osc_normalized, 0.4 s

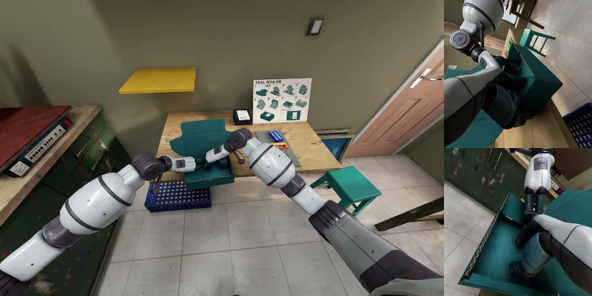R 645 -5 824, 11 1 -99, 6 100 2, 45, tips 21 25 153, 30 91 155, 6 91 155. L 637 132 866, 61 4 -80, -11 99 -3, 48, tips 21 -25 153, 30 -95 155, 6 -91 154. Base. Head -4 47. Camera 165 -6 1489, 68 -5 -73, -7 -100 0

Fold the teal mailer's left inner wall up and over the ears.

[0.000, 0.000, 0.000, 0.000, 0.000, 0.000, 0.28, 0.000, 0.000, 0.000, 0.000, 0.000, 0.000, 0.000, 0.000, 0.000, 0.007, 0.018, -0.057, 0.018, -0.074, -0.005, 0.23, 0.000, 0.000, 0.000, -0.002, 0.016, -0.001, 0.000, 0.000, 0.000, 0.000, 0.000, 0.000, 0.000, 0.000]
